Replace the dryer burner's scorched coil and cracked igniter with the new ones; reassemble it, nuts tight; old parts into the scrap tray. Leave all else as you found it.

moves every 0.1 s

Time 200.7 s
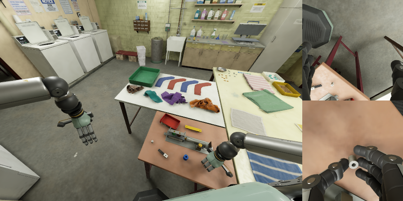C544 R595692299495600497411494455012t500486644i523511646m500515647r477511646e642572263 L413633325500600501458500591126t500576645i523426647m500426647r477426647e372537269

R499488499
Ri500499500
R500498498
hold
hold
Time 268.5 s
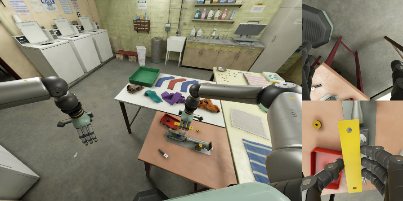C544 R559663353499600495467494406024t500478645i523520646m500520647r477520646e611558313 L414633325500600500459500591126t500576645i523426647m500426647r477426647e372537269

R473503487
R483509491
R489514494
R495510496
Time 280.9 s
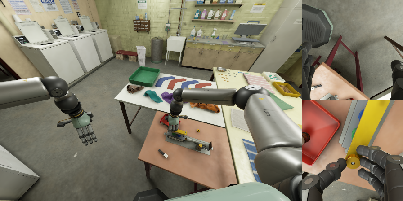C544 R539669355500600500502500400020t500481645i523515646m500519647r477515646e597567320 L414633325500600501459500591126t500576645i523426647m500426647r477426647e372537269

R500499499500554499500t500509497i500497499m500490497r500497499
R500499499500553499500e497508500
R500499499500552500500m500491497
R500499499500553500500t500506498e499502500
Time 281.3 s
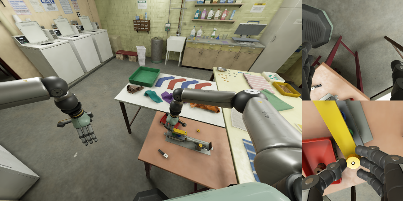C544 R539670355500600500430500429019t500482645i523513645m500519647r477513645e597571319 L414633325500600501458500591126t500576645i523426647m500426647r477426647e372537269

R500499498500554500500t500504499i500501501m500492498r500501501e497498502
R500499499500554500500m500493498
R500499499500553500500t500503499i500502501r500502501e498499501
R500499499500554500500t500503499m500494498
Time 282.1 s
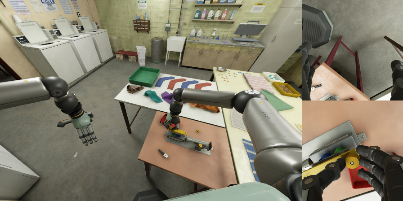C544 R539670355500600500431500572020t500480645i523515646m500517647r477515646e597572319 L414634325500600501459500591126t500576645i523426647m500426647r477426647e372537269

R500499499500553500500t500507498i500499500m500495498r500499500e496497503
R500499499500553500500t500508498m500494498
R500499499500549500500
R500499499500532500500t500507498
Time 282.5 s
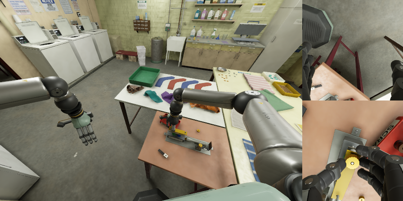C544 R539670355500600500501500600019t500481645i523514646m500518647r477514646e598572319 L414633325500600501459500591126t500576645i523426647m500426647r477426647e372537269

Rt500505498
Rt500504499i500501500m500495499r500501500
Rt500503499
Rt500503499m500497499
Rt500501500m500499500
Rt500500499m500501500
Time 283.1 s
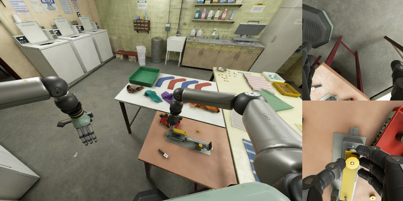C544 R539670355500600500511500599021t500480646i523515646m500518647r477515646e598573319 L414633325500600501458500591126t500576645i523426647m500426647r477426647e372537269

R500499499500499500500t500499500
R500499499500495500500i500501500m500501500r500501500
R500499499501477500500t500499500m500501500e495494504
R500499499501457500500t500497500i500503500m500503500r500504500
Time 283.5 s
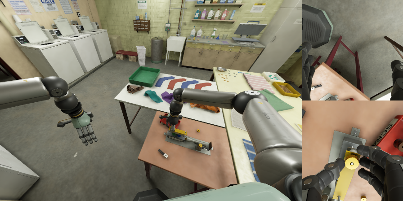C544 R539670355500600500487500599024t500478646i523516646m500519648r477516646e598572319 L414633325500600501459500591126t500576645i523426647m500426647r477426647e372537269

R501499499500448500500t500494499i500507500m500506499r500507500
R501500498500447500500t500494499i500507500m500505499r500507500
R501500499500447500500t500497499e495490504
R500499499500446500500i500503501m500501500
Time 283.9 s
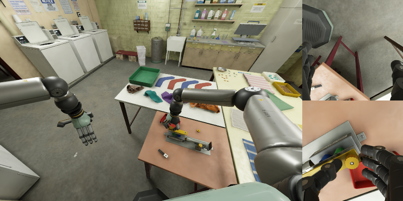C544 R539670355500600500420500560034t500473645i523523646m500524647r477523646e597568320 L414633325500600501459500591126t500576645i523426647m500426647r477426647e372537269

R500499499500447500500t500501500
R500499498500447500500r500501500e494491504
R501499499500447500500
R501499499500448500500
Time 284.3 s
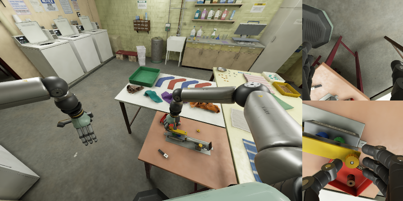C544 R539670355500600500401500486033t500474645i523524647m500524647r477524646e595564321 L414633325500600501459500591126t500576645i523426647m500426647r477426647e372537269

R501499499500447500500e493488504
R500499499500446500500
R500499499500447500500
R500500498500447501500
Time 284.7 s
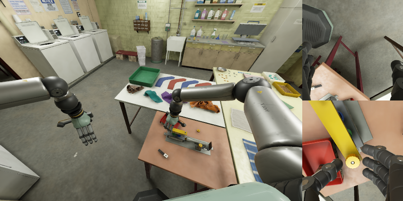C544 R539670355500600500441500419033t500474645i523524647m500524647r477524646e593559322 L414633325500600501458500591126t500576645i523426647m500426647r477426647e372537269

R501499499500447501500e494489503
R501499499500447500500
R500499499501448500500
R500499498500447500500
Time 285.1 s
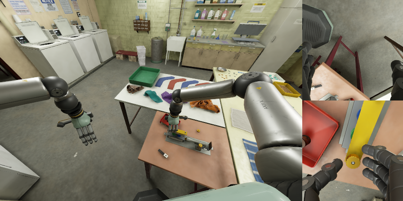C544 R539669355500600500516500401033t500474645i523524647m500524647r477524646e591554323 L414633325500600501459500591126t500576645i523426647m500426647r477426647e372537269

R501499499500446500500e495496502
R501500499500446500500e499502501
R501500499500447501500
R501499498500446500500e499501501
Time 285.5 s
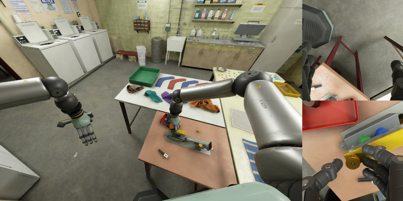C544 R539670355500600500582500443033t500474645i523524647m500524647r477524646e590553324 L414634325500600500459500591126t500576645i523426647m500426647r477426647e372537269

R500498499501447500500e500503500
R500500499500447500500e499503501
R501500498500447500500
R500498500500447501500e498499501
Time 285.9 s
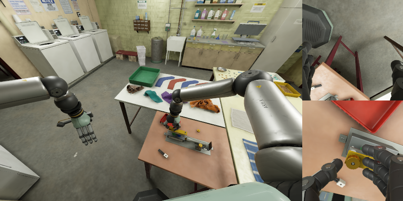C544 R539669355500600500598500518033t500474645i523524647m500524647r477524646e590553324 L414633325500600501459500591126t500576645i523426647m500426647r477426647e372537269

R501500499500447500500e499502501
R501499499500450500500
R501499498500469500500
hold
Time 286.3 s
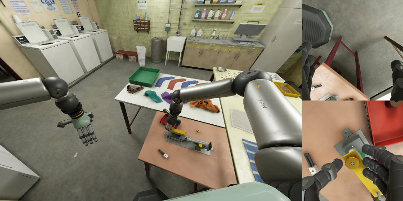C544 R539670355500600500573500569033t500474645i523524647m500524647r477524646e590552324 L414634325500600500459500591126t500576645i523426647m500426647r477426647e372537269

R500499499
hold
Rt500502500i500497500m500498500r500499501
Rt500505500i500494500m500495500r500496501
Rm500495500
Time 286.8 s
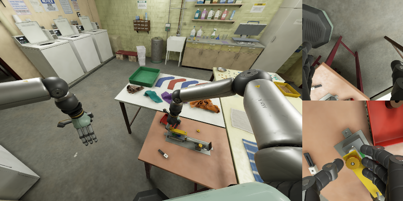C544 R539670355500600500573500569028t500477645i523520647m500522647r477522647e590552324 L414634325500600501459500591126t500576645i523426647m500426647r477426647e372537269

Rt500505500i500495500m500495500r500494500
Rt500505500m500495500r500495500
Rt500503499i500497499m500498499r500497499
Rt500506498i500496499m500496499r500497499
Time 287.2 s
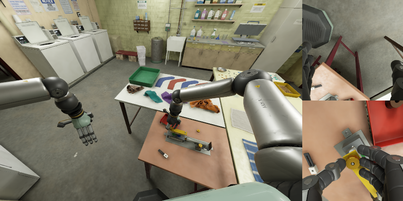C544 R539670355500600500573500569021t500480645i523516647m500519647r477517647e590552324 L414634325500600501459500591126t500576645i523426647m500426647r477426647e372537269

Rt500510496i500494498m500494498r500495498
R501499499500503500500
R501499499500522500500i500496499m500493498r500496499
R501499500500542500500
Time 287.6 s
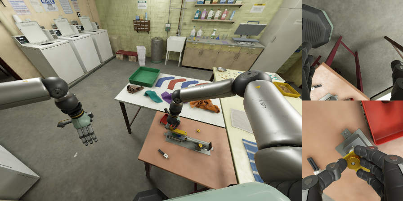C544 R539670355500600500586500551019t500482644i523511645m500519647r477512645e590553324 L414634325500600501459500591126t500576645i523426647m500426647r477426647e373537269

R501499500500552500500m500492498
R501499499500553500500
R501499499500554500500i500499500
R501499499500554500500
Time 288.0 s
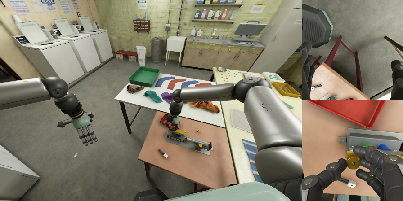C544 R539670355500600500597500475019t500482644i523510645m500519647r477512645e593559322 L414634325500600501459500591126t500576645i523426647m500426647r477426647e372537269

R501499499500554500500t500508498
R501499498500554500500t500507498e502510499
R500499498500554500500i500501500
R500499498500553499500t500506498m500494498r500501500
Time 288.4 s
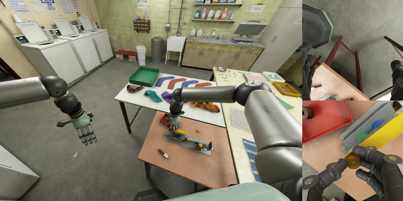C544 R539669355500600500549500413019t500482644i523510645m500519647r477512645e595562321 L414633325500600501459500591126t500576645i523426647m500426647r477426647e372537268

R500499498500553500500t500504499i500502501
R500499498500553500500r500502501
R500499499500554500500t500503499e498508500
R499499499500554500500i500501500m500495499
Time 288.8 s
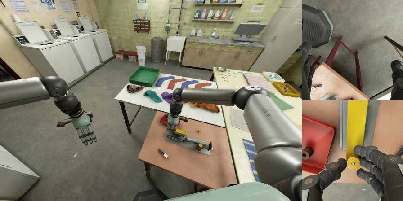C544 R539669355500600500472500404020t500482645i523511646m500519647r477513646e596567320 L414633325500600501458500591126t500576645i523426647m500426647r477426647e372537269

R499499499500553500500t500503499i500501500r500501500
R500499499500553500500t500502499m500496499r500501500
R500499499500553500500i500501500
R500499499500553500500t500503499m500495498e496502502
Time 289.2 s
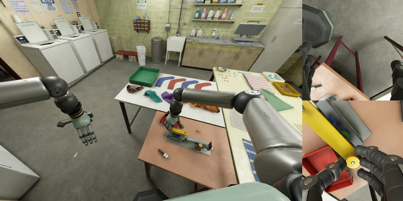C544 R539670355500600500412500453020t500481645i523512646m500519647r477514646e597571319 L413633325500600501459500591126t500576645i523426647m500426647r477426647e372537269

R500500499500554500500t500506499i500499500m500494498r500499500e497497502
R500499499500554500500t500507498m500493498
R500499499500553500500t500508497i500498499r500498499e498500501
R500499499500554500500t500507498r500499500
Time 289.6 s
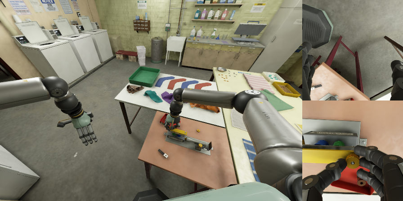C544 R539670355500600500404500530019t500481645i523511645m500518647r477513645e597571319 L413633325500600501459500591126t500576645i523426647m500426647r477426647e372537269

R499499500500554500500t500505499i500501500m500495499e496501502
R499499500500554500500t500504499r500501501e497497502
R500499500500554500500m500496499r500501500
R500499499500553500500t500504499r500502500
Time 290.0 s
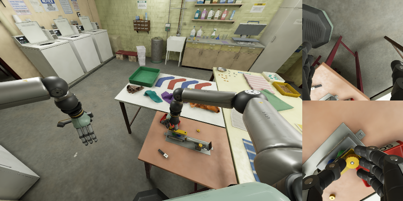C544 R539670355500600500455500589020t500480645i523512645m500518647r477513646e597571319 L414633325500600501459500591126t500576645i523426647m500426647r477426647e372537269

R500500499500553500500t500503499i500501501m500497499e499508499
R500500500500551500500i500502501
R500499500500532500500
Rt500503499
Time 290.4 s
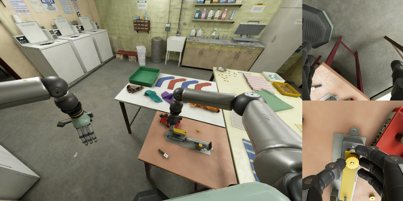C544 R539669355500600500511500599020t500480645i523513646m500518647r477515646e598574319 L413633325500600501459500591126t500576645i523426647m500426647r477426647e372537269

Rt500504499
Ri500499500
Rm500498499
Rt500501500i500499500m500499500
Rt500499500i500501500m500501500
R500499499501498500500i500502500r500501500
R500500499500494500500t500499500m500501500r500502500
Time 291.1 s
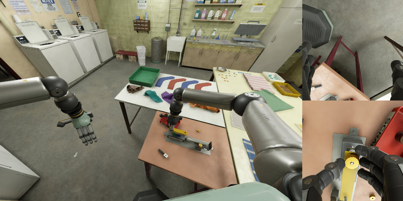C544 R539669355500600500510500599023t500478646i523513646m500518647r477515646e598574318 L414633325500600501459500591126t500576645i523426647m500426647r477426647e372537269

R500500499500477500500t500499500i500502500m500502500
R501499499500458500500t500497500i500504500m500504500r500504500
R501499499500448500500t500493499i500509500m500506500r500507500e496490504
R501499499500446500500t500495499
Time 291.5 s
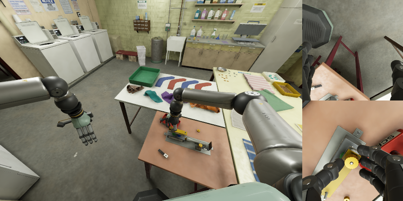C544 R539669355500600500459500591029t500476646i523518646m500522647r477519646e598572319 L414633325500600501459500591126t500576645i523426647m500426647r477426647e372537269

R501499498501446500500t500498499i500506500m500502499
R500499498501446500500r500502501
R501499499500446500500t500501500e495489504
R500499499500446500500r500501500
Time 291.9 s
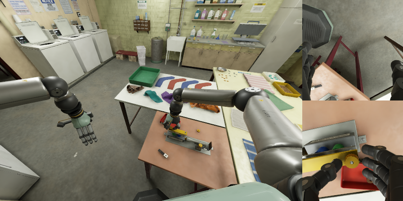C544 R539670355500600500406500534033t500473645i523524646m500524646r477523647e597568320 L414633325500600501459500591126t500576645i523426647m500426647r477426647e372537269

R500499499500446500500
R500500498500450500500
R501499499500470500500
R501499499500488500500
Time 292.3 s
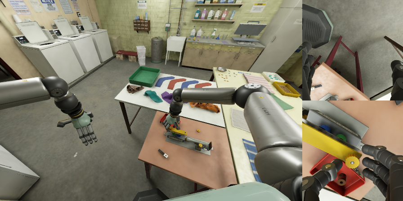C544 R539670355500600500405500469032t500474645i523524646m500524646r477524646e596565321 L414633325500600501458500591126t500576645i523426647m500426647r477426647e372537269

hold
hold
Rt500502500i500499500m500499500r500499500
Rt500505500i500495500m500496500r500496500
hold
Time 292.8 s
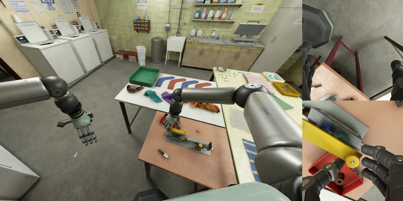C544 R539670355500600500406500467028t500476645i523521646m500522646r477522646e596565321 L414633325500600501459500591126t500576645i523426647m500426647r477426647e372537269

Rt500505500i500495500m500496500r500496500
Rt500505500i500496500m500496500r500496500
Rm500496500r500496500
Rt500503499i500499500m500499500r500500499
Rt500506497i500498499m500498499r500499499
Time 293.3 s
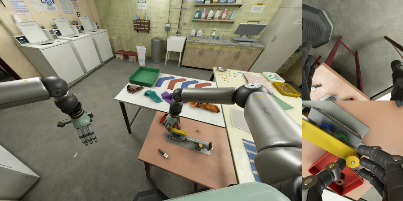C544 R539670355500600500405500467021t500481644i523516646m500519646r477518645e596565321 L414633325500600501459500591126t500576645i523426647m500426647r477426647e372537269

Rt500510496i500497498m500496498r500498499
hold
R500499498500503500500i500497499m500494498r500497499
R499499498500518500500r500498500e496501502
R499499498500535500500
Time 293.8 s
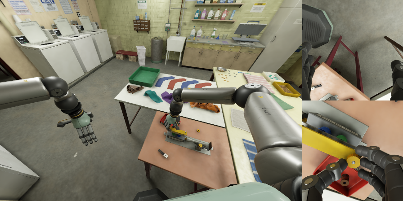C544 R539670355500600500401500485019t500482644i523513645m500519646r477515645e596565321 L413633325500600501459500591126t500576645i523426647m500426647r477426647e372537269

R499499499500544500500r500499500
R499500498500546500500m500494499r500499500
R499499498500545500500
R499499499500545500500e498507500
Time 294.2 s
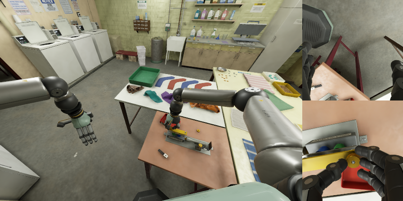C544 R539670355500600500413500550019t500482644i523513645m500519646r477514645e597569320 L413633325500600501458500591126t500576645i523426647m500426647r477426647e372537269

R498499499500545500500i500499500m500493498
R498499499501545500500
R499500500501546500500t500508497
R498500500500546500500r500499500e499506499
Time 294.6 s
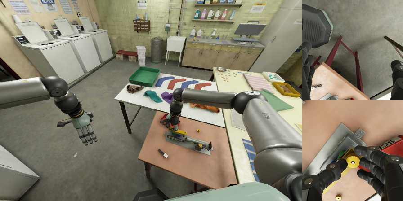C544 R539670355500600500463500593019t500482644i523512645m500518646r477514645e597572319 L413633325500600501458500591126t500576645i523426647m500426647r477426647e372537269

R498499500500546500500
R499499500500542500500
R499499501501527500500
R499499501
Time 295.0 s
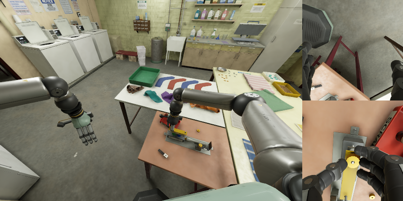C544 R539670354501600500511500599019t500482644i523512644m500518646r477513645e598574319 L413633325500600501458500591126t500576645i523426647m500426647r477426647e372537269

hold
hold
Rt500506498m500495499
R499499501500499501500t500502499m500498499
R499499501500500501500t500499500m500501500
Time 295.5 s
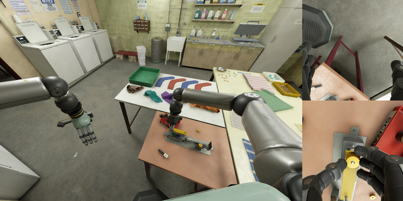C544 R539669355500600500510500599020t500481644i523512644m500518646r477513645e598574319 L413633325500600501459500591126t500576645i523426647m500426647r477426647e372537269

Ri500501500r500501500
Ri500502500m500501500r500502500
R500498499t500500499m500502500
R502489499t500498500i500504500m500504500r500504500e499489503
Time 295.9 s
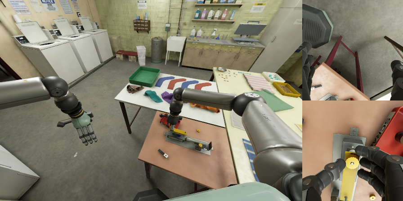C544 R539669355500600500511500599023t500480644i523513645m500520646r477515645e598574318 L414633325500600500459500591126t500576645i523426647m500426647r477426647e372537269

R504481500500498500500t500493500i500510501m500507500r500509501e502480503
R512481501500488500500i500510501m500505500r500509501e506476501
R520488501500476500500i500508501r500508501e511477497
R527494502500467500500i500505501e512484495
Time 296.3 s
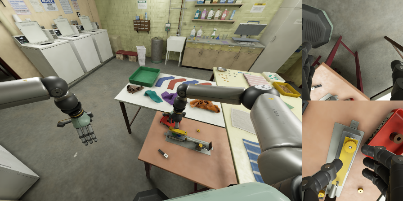C544 R545662356500600500487500599034t500473644i523523646m500525646r477524646e602564318 L414633325500600501459500591126t500576645i523426647m500426647r477426647e373537269

R531498503500461500500e516490491
R535500504500457500500t500499501i500502501e515491492
R536501503500454500500
R537500504500453500500
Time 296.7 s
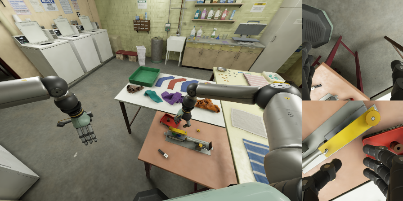C544 R560662358500600500429500570036t500472645i523526647m500525646r477525646e609560314 L413633325500600501459500591126t500576645i523426647m500426647r477426647e372537269

R537503504500453500500
R537507504500453500500
R537513504500453500500
R539522504501452500500
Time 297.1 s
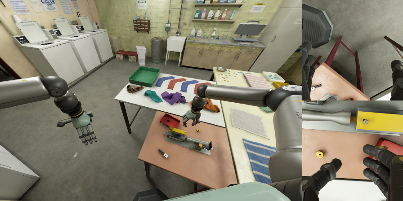C544 R576667360500600500400500508036t500472645i523526647m500525646r477525646e615559309 L413633325500600501458500591126t500576645i523426647m500426647r477426647e372537269

R538529504501452500500
R538532504500453500500
R537531504500453500500e495508504
R536530504501453500500e496511502
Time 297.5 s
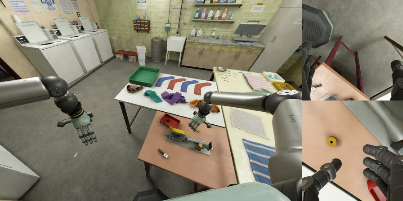C544 R593681363500600499419500441036t500472645i523526647m500525646r477525646e616563308 L413633325500600501459500591126t500576645i523426647m500426647r477426647e372537269

R535529503501454500500e495515503
R527523502501465500500e495515503
R520517502501475500500e494512504
R510508501501487500500
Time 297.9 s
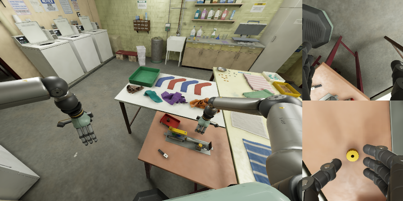C544 R603691364500600500454500411036t500472645i523526647m500525646r477525646e615568308 L413633325500600501459500591126t500576645i523426647m500426647r477426647e372537269

hold
hold
hold
hold
hold
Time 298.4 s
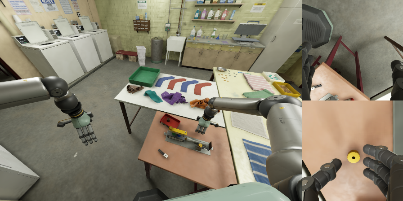C544 R604691364500600500455500411036t500472645i523526647m500525646r477525646e615568308 L413633325500600501459500591126t500576645i523426647m500426647r477426647e372537269

R499505498
R499510498
R499511498
R498509498
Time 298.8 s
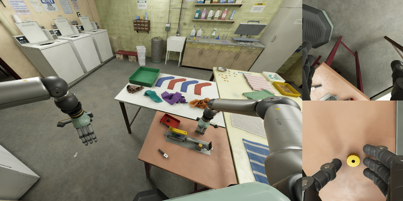C544 R603694364500600500455500411036t500472645i523526647m500525646r477525646e613570309 L413633325500600501458500591126t500576645i523426647m500426647r477426647e372537269

R498505498
R499501499
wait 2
Rt500503500i500498500m500499501r500499501
Rt500506500i500495500m500496501r500496501
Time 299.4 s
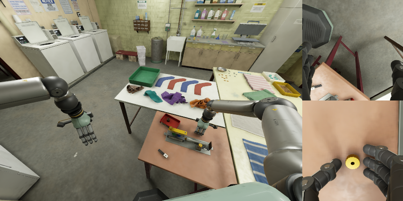C544 R603696364500600500455500411035t500472645i523526647m500525646r477525646e613572309 L413633325500600501459500591126t500576645i523426647m500426647r477426647e372537269

Ri500495500m500495500
Rt500506500i500495500m500494500r500494500
Rt500506500i500495500m500494500r500494500
Rt500501500i500499500m500499500r500499500
